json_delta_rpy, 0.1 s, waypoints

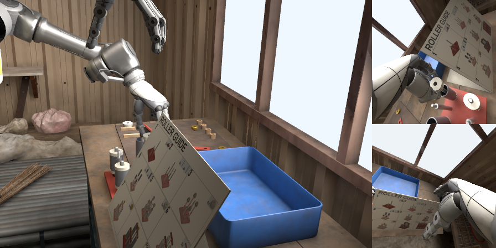R 596 -373 470, 0 0 -100, 100 -7 0, 104, tips 9 -10 133, 25 112 135, 7 113 135, -11 113 131. L 617 -97 183, 0 0 -100, -90 43 0, 34, tips 14 -25 134, 26 -76 136, 7 -75 136, -11 -46 60. Base. Camera 715 -1088 569, 0 94 -33, 100 1 4

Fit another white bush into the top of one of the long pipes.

{"right": {"position": {"x": 0.2, "y": 1.1, "z": 0.2}, "rotation": {"roll": -0.1, "pitch": 0.0, "yaw": 0.8}}, "left": {"position": {"x": 0.0, "y": 2.0, "z": 0.0}, "rotation": {"roll": 0.0, "pitch": 0.0, "yaw": -0.6}, "grip": 0.19, "thumb": {"thumb_x": 1.0, "thumb_y": -10.4, "thumb_z": -2.2}, "index": {"index_x": -0.5, "index_y": 5.1, "index_z": -1.0}, "middle": {"middle_x": -0.1, "middle_y": 6.5, "middle_z": -1.8}, "ring": {"ring_x": 0.1, "ring_y": 1.1, "ring_z": 1.2}}, "base": {"forward": -0.1, "left": 0.1, "turn_left": 0.0}}
